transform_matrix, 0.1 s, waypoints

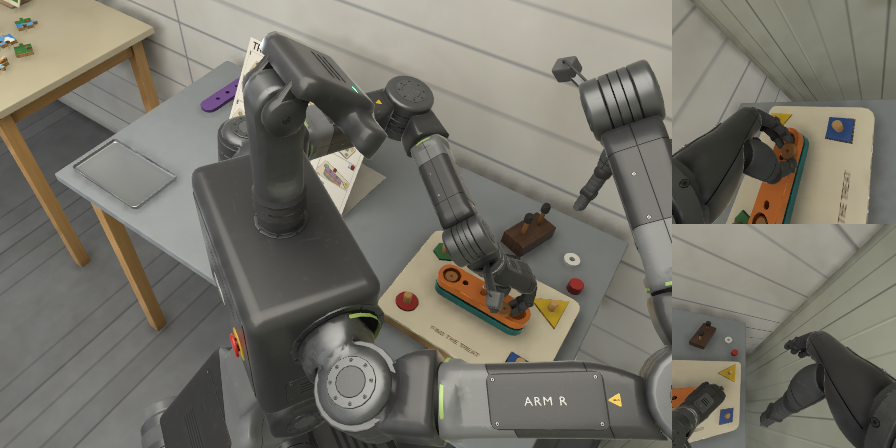R 458 -112 458, 0 0 -100, 100 0 0, 96, tips 15 -12 123, 21 106 124, 4 106 125, -13 107 122, -28 104 102. L 406 -64 114, 0 0 -100, -95 30 0, 22, tips 15 -28 124, 24 -65 125, 7 -65 125, -10 -41 61, -21 -40 55. Base. Camera -122 -447 1010, 26 59 -76, 92 -40 1
right matrix: 0.001 1.000 -0.001 0.458 1.000 -0.001 0.003 -0.112 0.003 -0.001 -1.000 0.458; gripper: 0.096; thumb: 0.015 -0.012 0.123; index: 0.021 0.106 0.124; middle: 0.004 0.106 0.125; ring: -0.013 0.107 0.122; little: -0.028 0.104 0.102
left matrix: -0.297 -0.955 -0.003 0.406 -0.955 0.297 -0.001 -0.064 0.002 0.003 -1.000 0.114; gripper: 0.022; thumb: 0.015 -0.028 0.124; index: 0.024 -0.065 0.125; middle: 0.007 -0.065 0.125; ring: -0.010 -0.041 0.061; little: -0.021 -0.040 0.055
base: 0.000 0.000 0.000

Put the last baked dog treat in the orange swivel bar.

right matrix: 0.001 1.000 -0.002 0.457 1.000 -0.001 -0.001 -0.113 -0.001 -0.002 -1.000 0.458
left matrix: -0.290 -0.957 0.003 0.405 -0.957 0.290 -0.004 -0.064 0.003 -0.004 -1.000 0.114; gripper: 0.007; thumb: 0.017 -0.033 0.123; index: 0.023 -0.063 0.125; middle: 0.007 -0.063 0.124; ring: -0.010 -0.041 0.060; little: -0.021 -0.040 0.056
base: 0.017 0.008 -0.020
